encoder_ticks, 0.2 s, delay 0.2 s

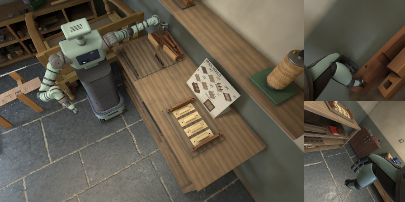R joints 34 51 2 126 97 -119 60, 475 -271 145, 0 0 -100, 94 34 0, 32, tips 13 17 104, 18 62 105, 3 62 105. L joints -31 47 84 64 61 -67 24, -39 880 86, 2 20 -98, -9 -97 -21, 28, tips 13 -19 105, 18 -59 105, 4 -60 105. Torso joints 191. Base. Camera 1315 -55 1388, -43 24 -87, 49 87 0
2433,2627,2076,3483,3149,691,2730,32,13,17,104,18,62,105,3,62,105,1695,2583,3005,2777,2746,1284,2322,28,13,-19,105,18,-59,105,4,-60,105,191,0,0,2048

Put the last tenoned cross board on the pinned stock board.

2432,2625,2076,3482,3147,691,2728,32,13,17,104,19,63,105,3,62,105,1737,2577,2959,2945,2693,1122,2547,27,13,-20,105,18,-59,105,4,-60,105,192,0,0,2048
